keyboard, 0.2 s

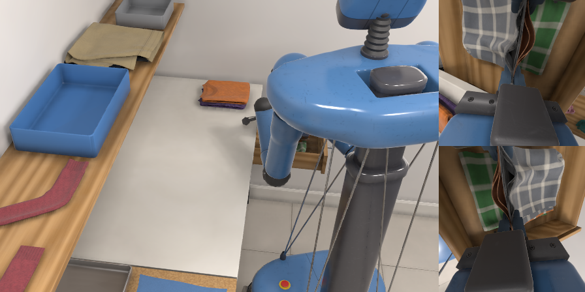R 358 1366 1825, -12 90 43, 7 -42 90, 10. L 244 1366 1840, 21 90 39, -15 42 -89, 9. Base. Camera 2083, 1 62 79, 100 -2 0

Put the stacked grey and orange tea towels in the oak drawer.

R> a1 f9 s9 k1 x10 L> a1 f9 s8 k1 x8
